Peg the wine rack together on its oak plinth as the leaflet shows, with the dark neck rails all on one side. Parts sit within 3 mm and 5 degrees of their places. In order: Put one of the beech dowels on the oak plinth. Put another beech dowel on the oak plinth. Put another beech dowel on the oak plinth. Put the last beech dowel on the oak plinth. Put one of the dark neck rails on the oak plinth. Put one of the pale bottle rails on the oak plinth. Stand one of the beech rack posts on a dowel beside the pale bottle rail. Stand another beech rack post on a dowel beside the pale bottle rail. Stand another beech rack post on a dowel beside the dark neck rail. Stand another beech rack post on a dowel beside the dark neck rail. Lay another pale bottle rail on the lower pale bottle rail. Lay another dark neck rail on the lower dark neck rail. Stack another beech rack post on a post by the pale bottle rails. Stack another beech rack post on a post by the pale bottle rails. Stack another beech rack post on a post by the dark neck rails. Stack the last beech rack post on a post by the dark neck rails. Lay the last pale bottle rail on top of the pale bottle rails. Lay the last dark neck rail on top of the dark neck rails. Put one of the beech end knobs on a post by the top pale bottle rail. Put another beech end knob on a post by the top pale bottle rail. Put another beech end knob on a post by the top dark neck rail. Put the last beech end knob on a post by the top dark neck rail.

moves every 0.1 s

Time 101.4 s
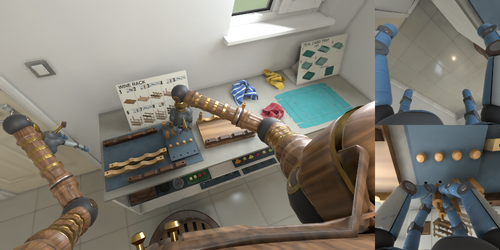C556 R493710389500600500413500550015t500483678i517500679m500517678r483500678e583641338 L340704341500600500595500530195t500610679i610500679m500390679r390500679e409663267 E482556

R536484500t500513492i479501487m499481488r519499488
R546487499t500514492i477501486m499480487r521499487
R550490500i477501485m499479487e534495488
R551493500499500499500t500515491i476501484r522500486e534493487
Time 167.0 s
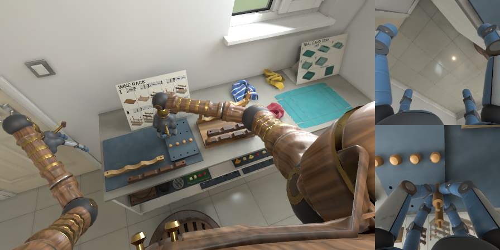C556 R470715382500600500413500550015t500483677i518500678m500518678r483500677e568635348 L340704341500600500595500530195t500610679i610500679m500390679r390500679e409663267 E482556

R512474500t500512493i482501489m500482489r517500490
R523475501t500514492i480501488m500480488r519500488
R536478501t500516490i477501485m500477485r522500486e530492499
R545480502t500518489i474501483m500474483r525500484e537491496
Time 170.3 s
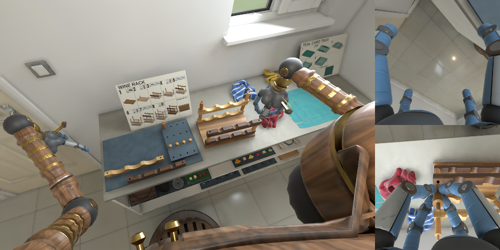C556 R600678391500600500413500550014t500484677i518500677m500518677r483500677e651606299 L340704341500600500595500530195t500610679i610500679m500390679r390500679e408663268 E482556

R498498498
hold
hold
hold
R499500498
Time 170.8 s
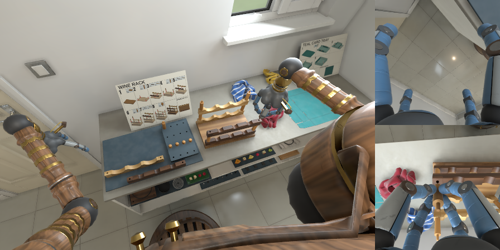C556 R600678390500600500413500550014t500484677i518500677m500518677r483500677e651606299 L340704341500600500595500530195t500610679i610500679m500390679r390500679e408663268 E482556

R499502498
R500504498
R500505498
R499504498
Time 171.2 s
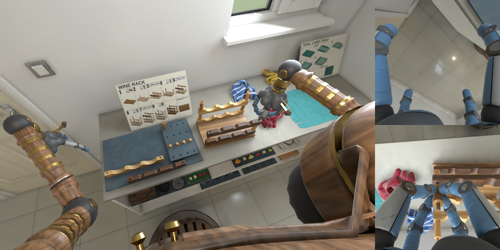C556 R600681390500600500413500550014t500484677i518500677m500518677r483500677e650607298 L340704341500600500595500530195t500610679i610500679m500390679r390500679e408663268 E482556

R499503498
R499503499
R499504499t500514492r516498491
R499504498
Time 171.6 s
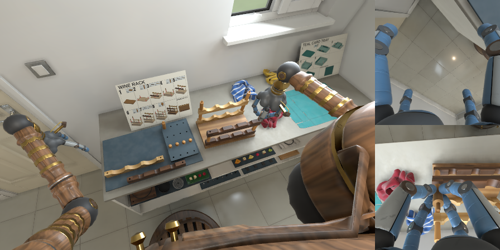C556 R600683390500600500413500550014t500484677i518500677m500518677r483500677e650608298 L340704341500600500595500530195t500610679i610500679m500390679r390500679e408663268 E482556

R500504498
R499503499
R499503499
R499504499
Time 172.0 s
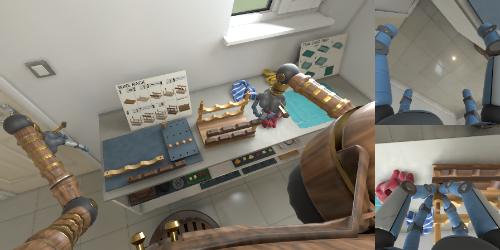C556 R600685390500600500413500550014t500484677i518500677m500518677r483500677e650609298 L340704341500600500595500530195t500610679i610500679m500390679r390500679e408663268 E482556

R499504498
R499502498
Rt500516490i478502487m500478487r519498489
Rt500518489i476502485m500476485r522498487
Rt500520487i473501482m500473482r524498484
Rt500517489i477501485m500476485r521498487
Rt500507496i490500494m500490494r509499495
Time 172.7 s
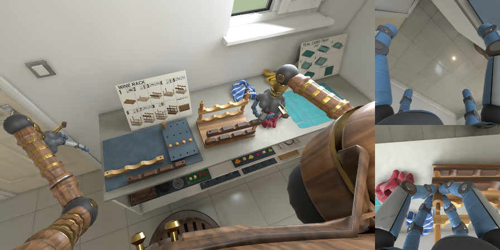C556 R600686390500600500413500550014t500484677i518500677m500518677r483500677e650610298 L340704341500600500595500530195t500610679i610500679m500390679r390500679e408663268 E482556

R500500498t500499500i501500500m500501500r499500500
Rt500499500i501500500m500501500r499500500
R499500499t500498500i501500500m500501500r498500500
Rt500498500i502500500m500502500r498500500
Rt500497500i503500500m500503500r497500500
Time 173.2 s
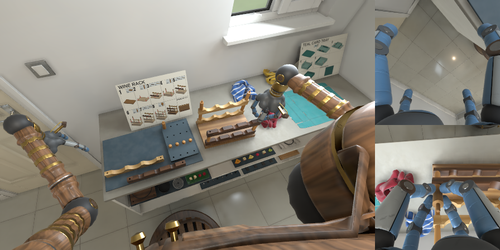C556 R600686390500600500413500550020t500480678i520500678m500521678r480500678e649610298 L340704341500600500595500530195t500610679i610500679m500390679r390500679e408663268 E482556

Rt500497500i503500500
Rt500497500r497500500
R500492498t500497501i502500501m500502501r497500501
R500484498i502500501r497500501
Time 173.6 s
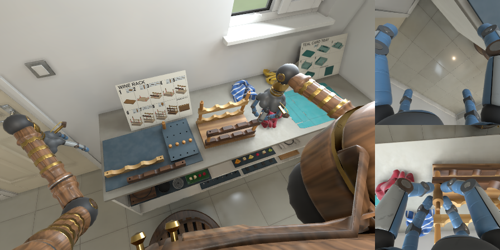C556 R600684390500600500413500550027t500477678i523500678m500523678r477500678e650610298 L340704341500600500595500530195t500610679i610500679m500390679r390500679e408663268 E482556

R499476499t500498501m500502501e504487506
R498469499
R492466499i501500500
R482468500
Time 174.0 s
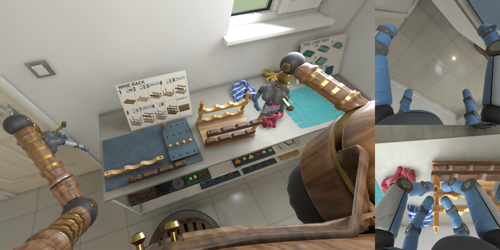C556 R598670390500600500413499550029t500475679i524500678m500525679r476500678e652604300 L340704341500600500595500530195t500610679i610500679m500390679r390500679e408663268 E482556

R468475501
R455484502e488496531
R448492503
R447496503
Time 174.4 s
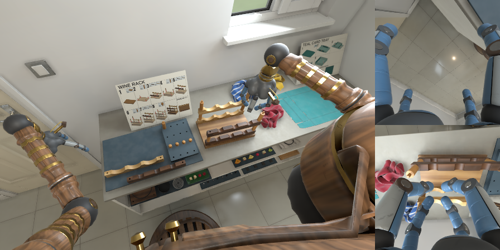C556 R578664392500600500413500550029t500475679i525500678m500525679r476500678e647602311 L340704341500600500595500530195t500610679i610500679m500390679r390500679e408663268 E482556

R447500502
R448502501e476504535
R448503501e474504535
R448503502
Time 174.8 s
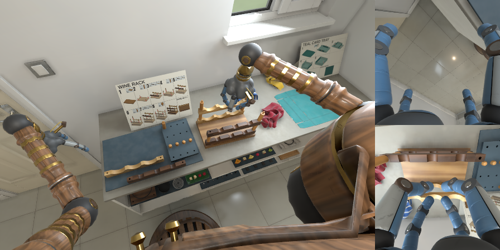C556 R555665393500600500413500550030t500475679i525500678m500525679r476500678e637604326 L340704341500600500595500530195t500610679i610500679m500390679r390500679e408663268 E482556

R447505502
R448506502
R449507502
R448507502e463504530
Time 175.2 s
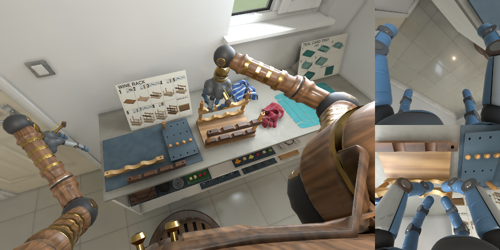C556 R532669395500600500413500550030t500475679i525500678m500525679r476500678e623608339 L340704341500600500595500530195t500610679i610500679m500390679r390500679e408663268 E482556

R448508501
R449509502
R449510502
R450511502e457504522
